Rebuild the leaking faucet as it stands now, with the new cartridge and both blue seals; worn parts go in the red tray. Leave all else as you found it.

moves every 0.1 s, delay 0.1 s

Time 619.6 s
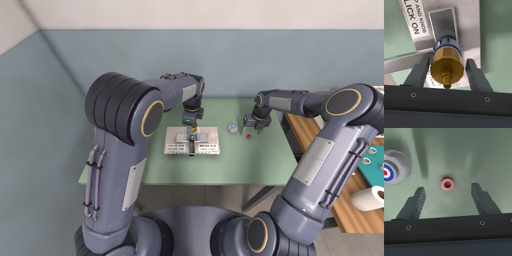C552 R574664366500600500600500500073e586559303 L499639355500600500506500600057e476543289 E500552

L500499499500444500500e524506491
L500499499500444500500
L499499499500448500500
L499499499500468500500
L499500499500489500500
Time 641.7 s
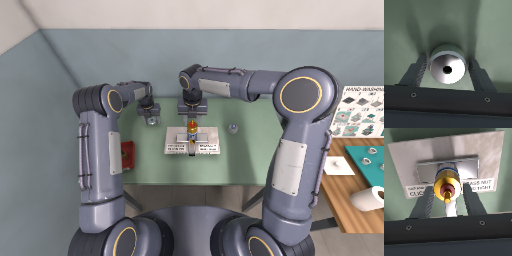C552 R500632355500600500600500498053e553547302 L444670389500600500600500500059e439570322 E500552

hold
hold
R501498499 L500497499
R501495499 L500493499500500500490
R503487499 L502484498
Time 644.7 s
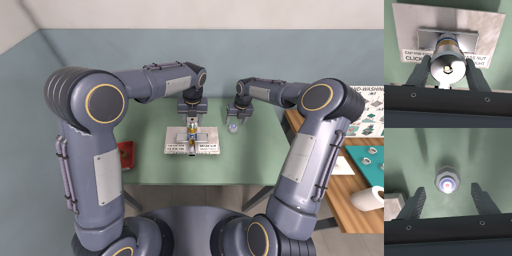C552 R554657376500600500600500500072e575560310 L500629354500600500600500499053e458541294 E500552

hold
L499499499
R499499500 L498499499
hold
hold
R499499499
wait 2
L499501499
L499503499
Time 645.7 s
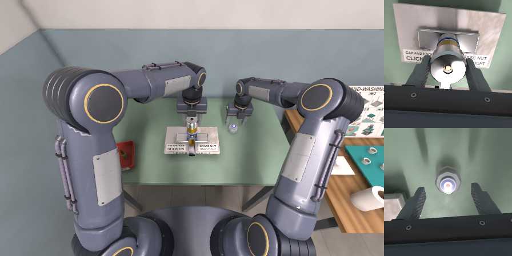C552 R554657376500600500600500500072e575560310 L499629354500600500600500499053e458541294 E500552

L499505499
L500505499
L500504499
L499503499
L499504499
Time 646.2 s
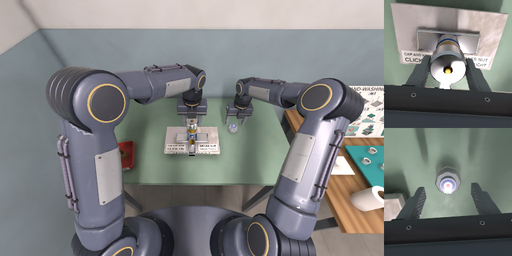C552 R554657376500600500600500500072e575560310 L499632354500600500600500499053e458542295 E500552

L499504499
L500504499
L500504499
L499504499
L499504499
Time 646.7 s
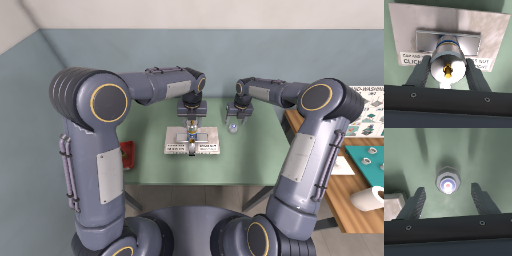C552 R554657376500600500600500500072e575560310 L499634354500600500600500499053e458542296 E500552

hold
hold
hold
R499507499
R499516499
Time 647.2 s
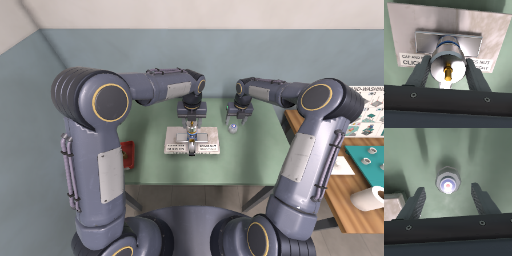C552 R554657376500600500600500500072e575560310 L499635354500600500600500499053e459543296 E500552

R500524499
R500527499
R500522499
R500514499
R500506499
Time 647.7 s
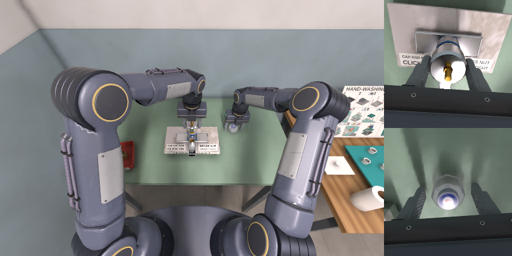C552 R554670376500600500600500500072e575566315 L499635354500600500600500499053e459543296 E500552

hold
R499499499
hold
R499499499500500500460 L499500499500500500523
R500499499500500500460
R500499499500500500460
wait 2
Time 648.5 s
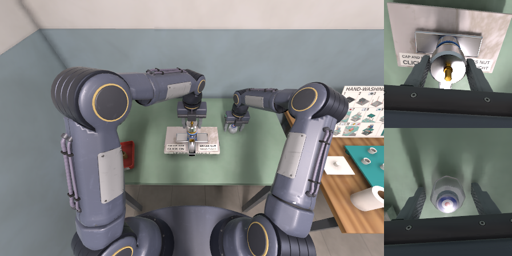C552 R554670376500600500600500500072e575566315 L499636354500600500600500499063e459543296 E500552

hold
hold
R499499499500500500460
R499499499500500500490
R499499500500500500490
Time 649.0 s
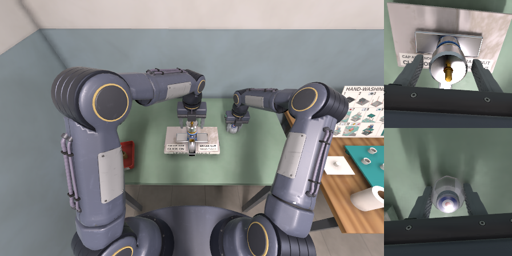C552 R554670376499600500600501500047e575566315 L499636354500600500600500499076e459543296 E500552

R499499500500500500490 L500496499
R499495499 L500483499
R499489498 L498469499
R495474497e501489492 L493466499
R489460495e499483487 L485471499
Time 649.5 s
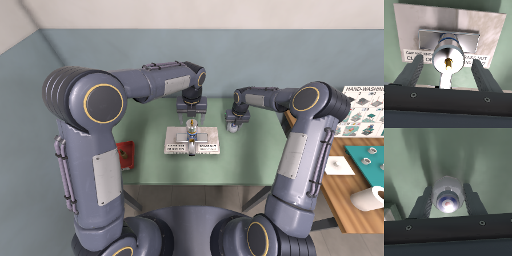C552 R554667376499600500600501500047e575565314 L499627354500600500600500499076e457541294 E500552

R482454493e494479485 L470480499
R476454490e491479485 L457487499
R472455489500501499500e490481485 L449494499
R470458487e489483486 L447499498
R467460486 L446503499
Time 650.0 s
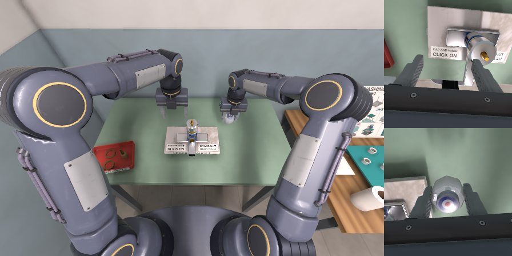C552 R541641371500600500600500499047e570552304 L476619354500600500600500499076e444537286 E500552

R466463486 L448505499
R463464485 L447508499
R461467484 L448510499
R458472483 L449511498
R457478483 L452512499
